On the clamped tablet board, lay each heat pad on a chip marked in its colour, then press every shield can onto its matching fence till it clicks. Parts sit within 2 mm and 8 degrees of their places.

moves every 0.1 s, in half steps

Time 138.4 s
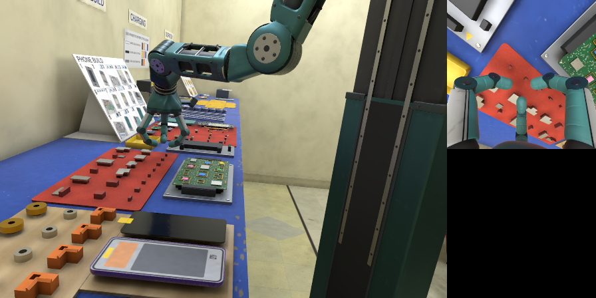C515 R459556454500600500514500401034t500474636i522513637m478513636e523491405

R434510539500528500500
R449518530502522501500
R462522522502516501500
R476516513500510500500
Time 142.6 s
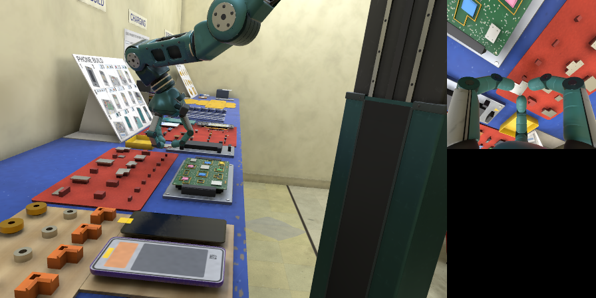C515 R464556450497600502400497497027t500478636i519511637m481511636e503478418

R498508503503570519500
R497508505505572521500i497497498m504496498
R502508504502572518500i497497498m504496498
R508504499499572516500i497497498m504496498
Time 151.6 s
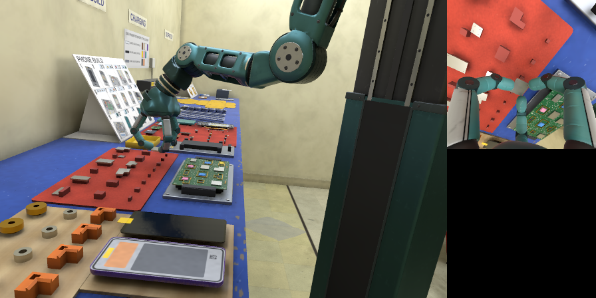C515 R464556438499600500600501499029t500478636i519511636m480512636e537495400

R597506448500502497500
R589512453498502499500
R565512467
R538510480t500503499
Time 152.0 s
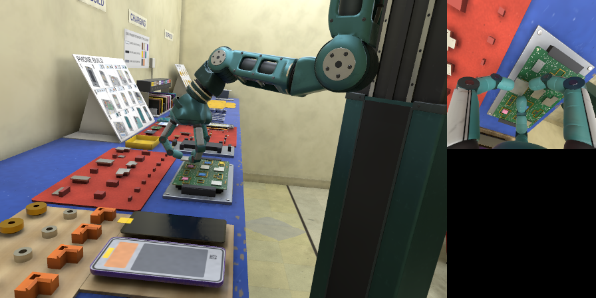C515 R483557428499600500600501497029t500478636i519511636m480512636e554496388

R516506491
R504502498
hold
hold
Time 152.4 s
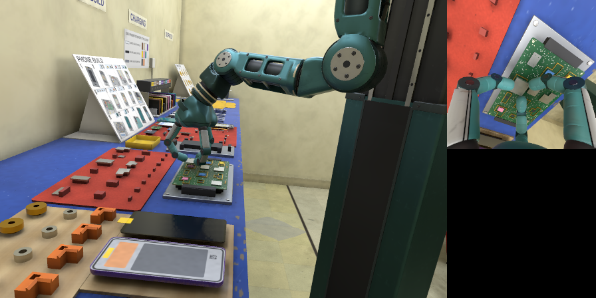C515 R485558427500600500600500497029t500478636i519511636m480512636e555495387

R497508500500502500500t500506496i492495495m508495495
R497514500t500510494i486492491m514492491
R497514500t500512492i484490488m517490488
R498512499t500509495i488493492m513492492
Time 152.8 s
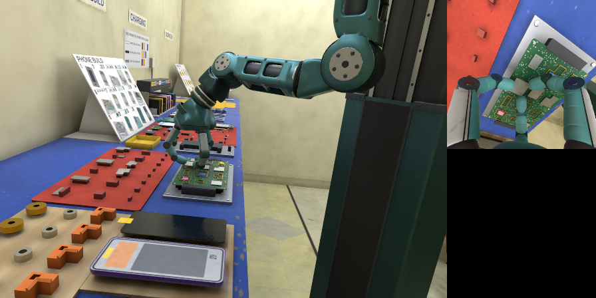C515 R485560427500600500600500496028t500478636i519511636m480512636e555495387

R500510500m512493492
R500512500
R500516500t500510494i487492491m514492491
R500520500t500511493i485491490m515491490
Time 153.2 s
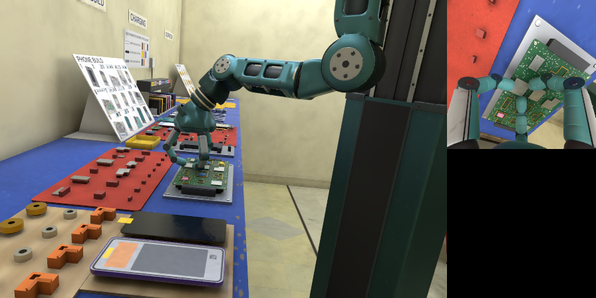C515 R484561427499600500600501496029t500478636i519511636m480512636e554495388

R500522500t500512492i483490489m517490489
Rt500512493
hold
hold
R500508500t500506497i491495495m509495495
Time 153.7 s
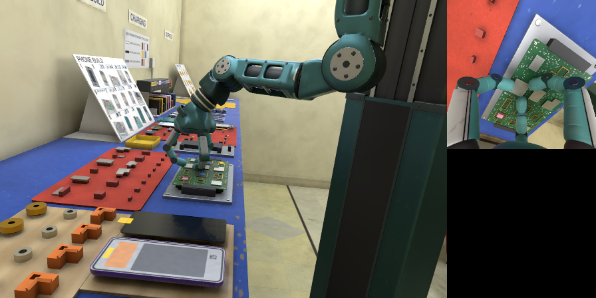C515 R485562427499600500600501497029t500478635i520511635m479512635e554495388

R500498500t500500499i499500500m501500500
R500490500t500499500i501500500m499500500
R497484500t500500499i500500499m500500499
R484478501t500499501i501500500m499500500
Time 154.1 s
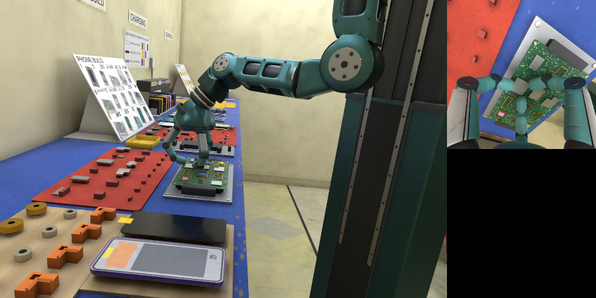C515 R484560428500600500600500496029t500477635i520511635m479512635e555496387

R464478502t500496501i503502501m498501501
R438482505
R414488508m498501501
R401494509i502501500
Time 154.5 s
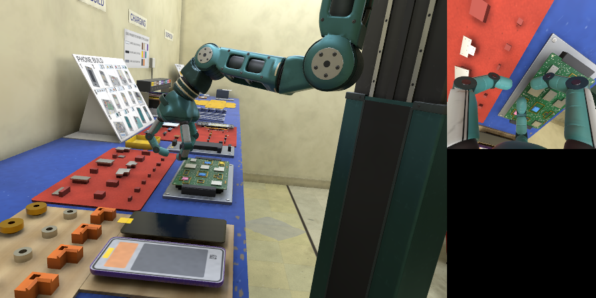C515 R472556428500600500600500496035t500474636i522513636m478513636e546496394

R402498507
R405500507
R405500507
R405500507
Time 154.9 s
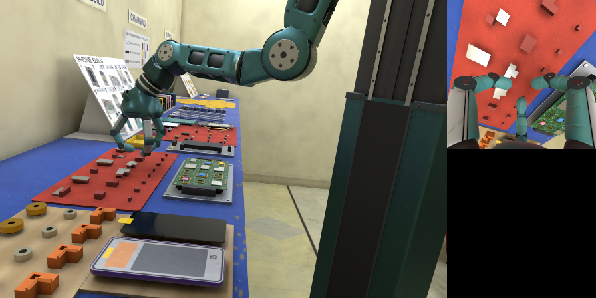C515 R450556430501600500600499496037t500473636i523514636m477513636e527492402

R407504508
R422516507
R441524505
R464520502
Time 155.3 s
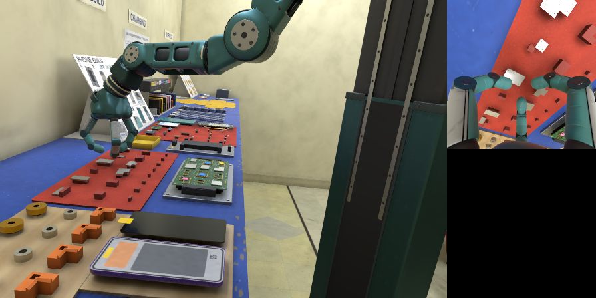C515 R433559432501600500600499496037t500473636i523514636m477513636e510485407

R483510500
R493504500
hold
R500500500
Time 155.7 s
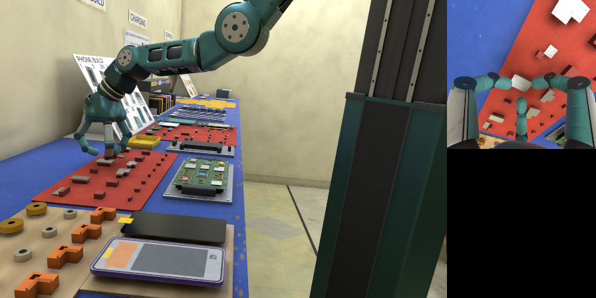C515 R430561432500600500600500496037t500473636i523514636m477513636e507483408

hold
R500502500
R498510499
R497516500500498500500
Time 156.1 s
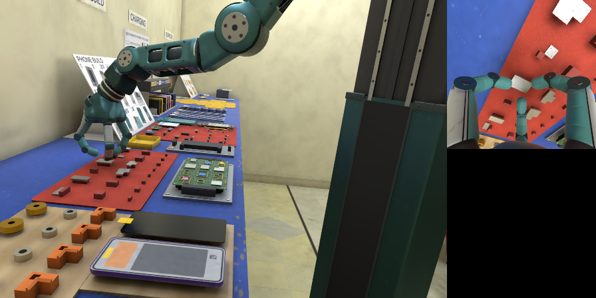C515 R430562432500600500600500496037t500473636i523514636m477513636e506483408

R497514500
R500510500
hold
R500502500
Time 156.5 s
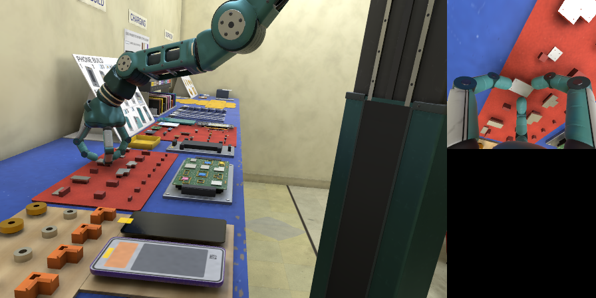C515 R430564432500600500600500497037t500473636i523514636m477513636e505482409

R500502500t500503500i498499500m502499500
Rt500505500i496498500m504498500
Rt500505500
Rt500504500i496498500m504498500
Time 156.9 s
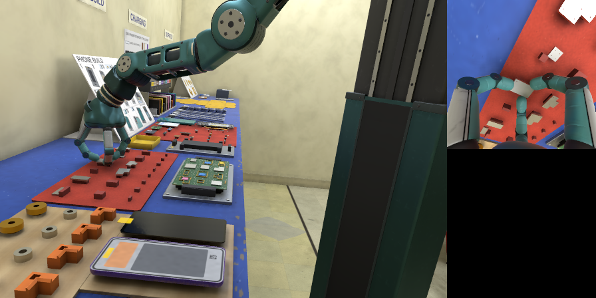C515 R430564432500600500600500497030t500478636i521512636m480512636e505482409

Ri496498500m504498500
Rt500499500i499499499m502499499
Ri498499498
hold
Ri498499499
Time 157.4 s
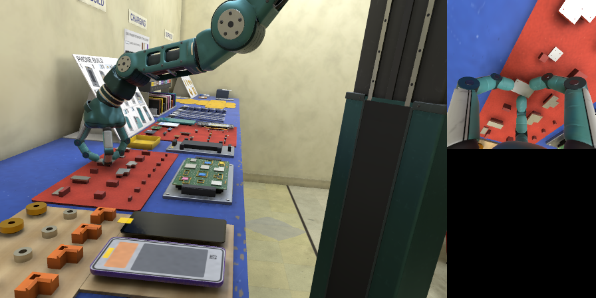C515 R430564432500600500600500497029t500477636i520512636m480511637e505482409

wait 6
R501500498
hold
hold
hold
hold
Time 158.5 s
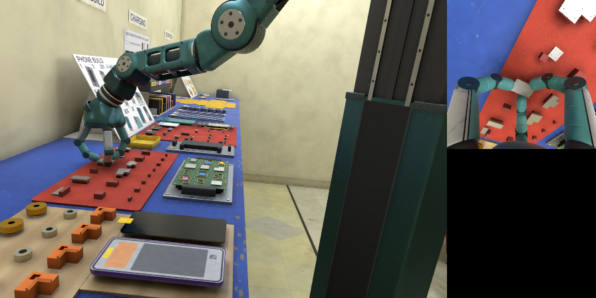C515 R430564432500600500600500497029t500477636i520512636m480511637e505482409

R501494498
R501486498500498500500
R507480497500486500500
R514476498500470500500
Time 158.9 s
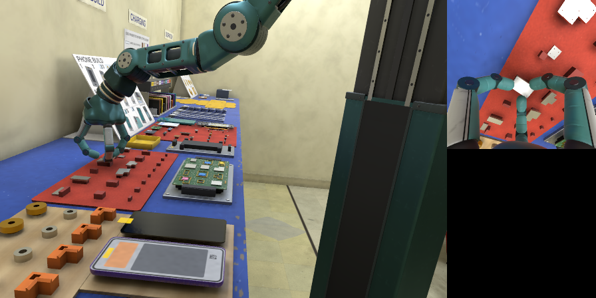C515 R430562431500600500600500502029t500477636i520512637m480511637e506483409

R525470496500448500500
R532470493500432500500
R535480492500426500500
R535492492498424499500
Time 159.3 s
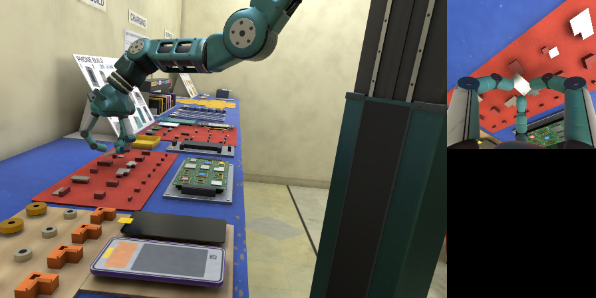C515 R437556430500600501589500546029t500477636i520512637m480511637e511485410

R533498491498424499500
R532500493498424499500
R535502492498424499500
R535500492500426500500
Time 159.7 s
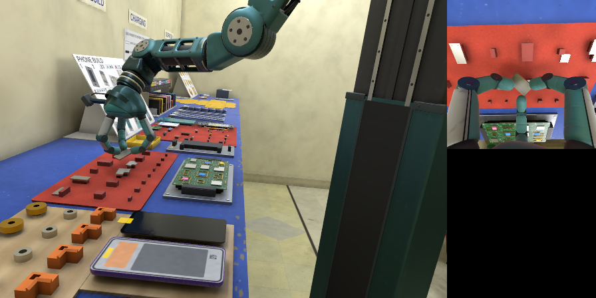C515 R444556428499600500548500587029t500477636i520512637m480511637e510484413

R535498492501426498500
R533498491500424497500
R533500491500424497500
R532502493500426500500
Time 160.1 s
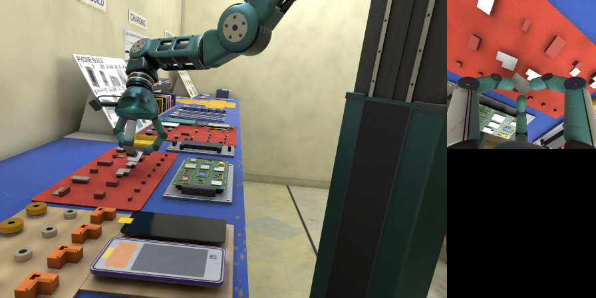C515 R452556426499600500493500600029t500477636i520512637m480511637e508482414

R522504496505428503500
R509506501510428510500
R498508506514428515500
R493510507516428516500
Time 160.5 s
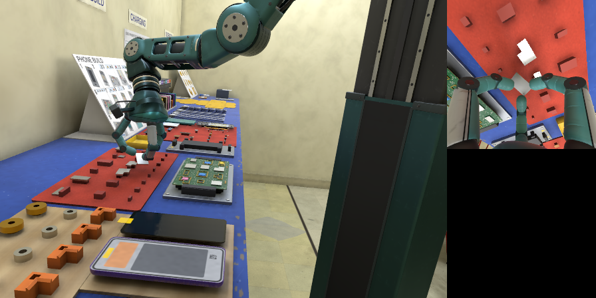C515 R454557426491599505442491581029t500477636i520512637m480511637e508483411

R491508506517428514500
R498506503518428513500
R506502499516428509500
R513500495515428503500
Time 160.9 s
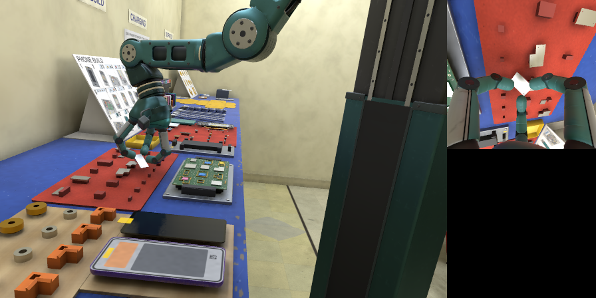C515 R454558427478597508410477537029t500477636i520512637m480511637e511486406

R522500493516426499500
R531498490513426495500
R541496487512428489500
R550496484511428484500
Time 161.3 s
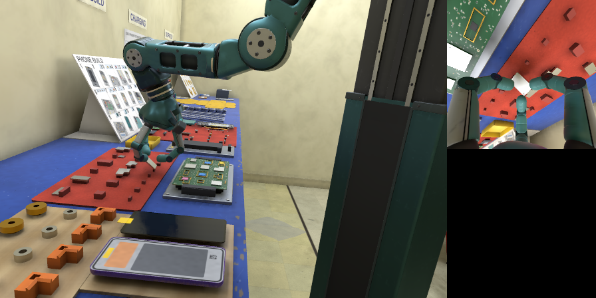C515 R460558425478597505404479481029t500477636i520512637m480511637e519490401

R563494480509428480500
R573494476506430477500
R586494472501430474500
R590494473498430474500
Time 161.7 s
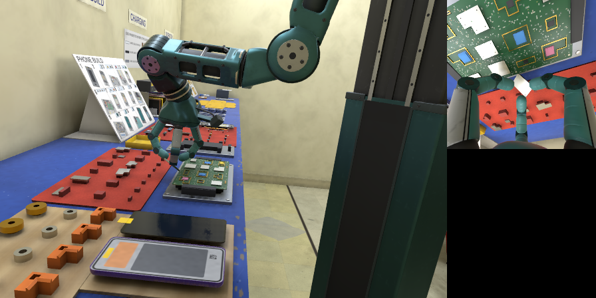C515 R476556420493600501426496433029t500477636i520512637m480511637e532494395

R570498481500428486500t500501500m503499499
R546504486501426496500
R536510491500428497500
R529510493500434500500i498499499
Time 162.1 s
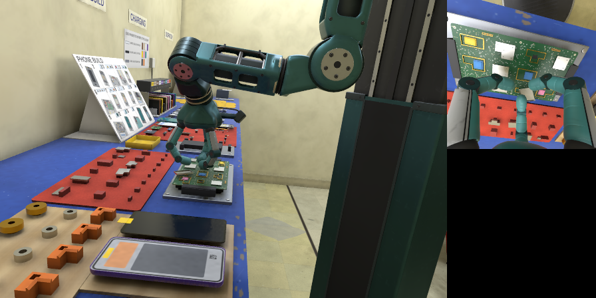C515 R489557417500600500472500404026t500478636i519511636m482510636e549496392

R522508493500452500500t500501500i499499500m501499500
R513504495500472500500t500504501i496498501m504498501
R506502499500488500500t500505500
Rt500505500i496498500m504498500
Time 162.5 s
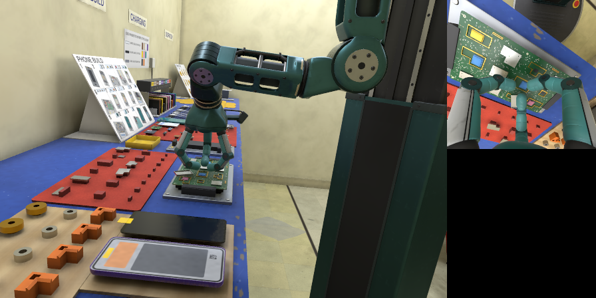C515 R492558416501600500497500400019t500482637i516509637m485509637e557495391

Rt500504500i496497500m505497500
Rt500504500i496497500
Rt500504500i496498500m504497500
Rt500504500i496497500m505497500
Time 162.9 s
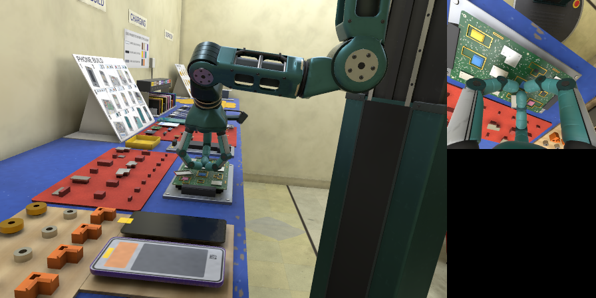C515 R492558416500600500497500400009t500487637i511507637m490506637e557495391

Rt500505500i496497500m505497500
Rt500505500i496497500m505497500
R495498497t500495500i504503500m494504500
R485494494t500488500i510506499m488507499
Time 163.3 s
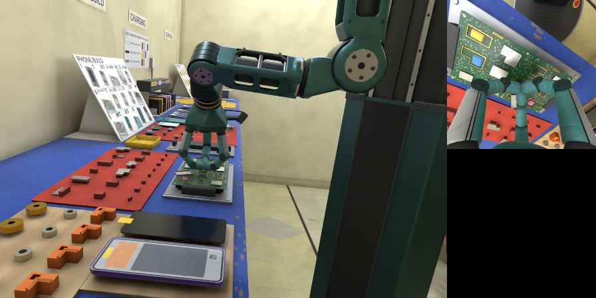C515 R492558416500600500496500400002t500490637i509505637m493504638e556495391

R471492492500504500500t500483501i515508500m484509499
R459496489500506500500t500487501i512507500
R456502486500506500500t500493500i507504500m493504500
R465502490500506500500t500498499
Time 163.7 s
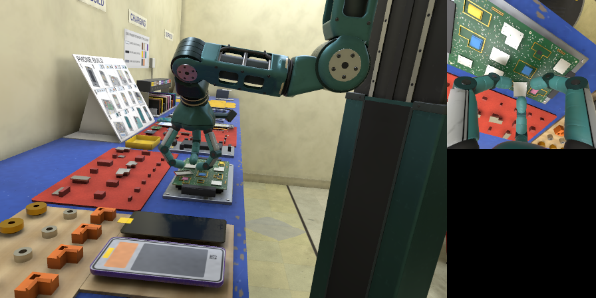C515 R484557414500600500493500400035t500473638i523513636m478513636e548496392

R479502495
hold
hold
hold
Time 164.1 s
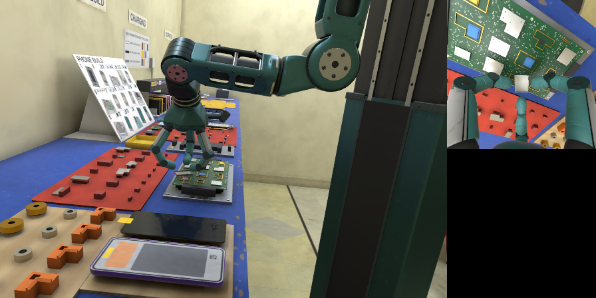C515 R481557413500600500491500400037t500473637i523513636m477513636e545496392

hold
R500510500
R501518498
R501514498
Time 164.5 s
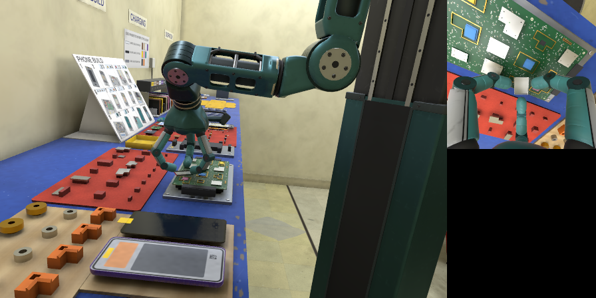C515 R481559413500600500491500400037t500473637i523513636m477513636e546496392

R500508500
R500504500
R500502500
R500502500
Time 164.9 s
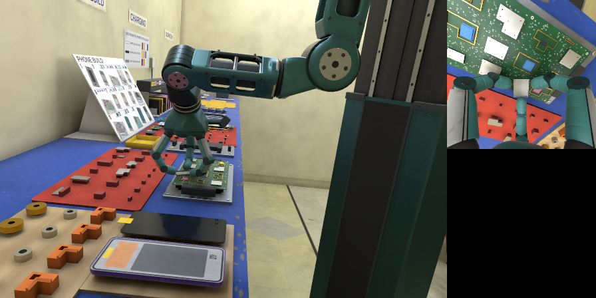C515 R482561413500600500492500400037t500473637i523513636m477513636e545496392

Rt500507500i496498500m504498500
hold
Ri496498500m504498500
Rt500499499i499500500
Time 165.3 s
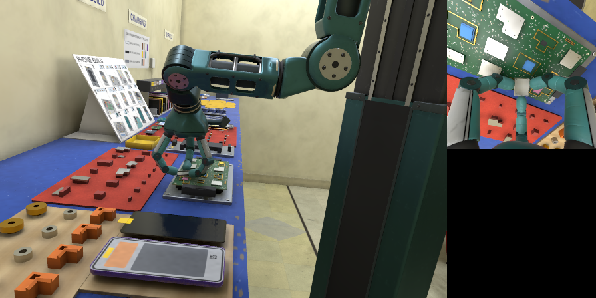C515 R482561413500600500492500400030t500478637i521512637m480512637e545496392

Rt500500498i498499498m501499499
hold
Ri498499499m501499499
hold
